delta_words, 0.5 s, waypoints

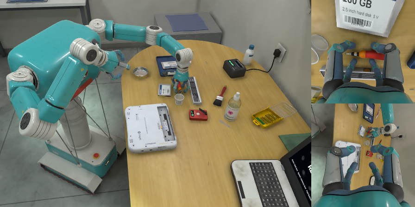R -122 594 820, 44 69 57, 88 -21 -42, 50, tips 0 -32 123, 31 0 123, 0 31 123, -31 0 123. L 161 909 1068, -1 100 0, -79 -1 61, 50, tips 0 32 123, 31 0 123, 0 -31 123, -31 0 123. Base. Camera 1674, 2 69 72, 100 -3 0

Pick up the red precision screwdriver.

R right 0 tipaway 0 close 1i500500501m500500501r500500501 L down 3 close 11t500494500i495500500m500505500r505500500
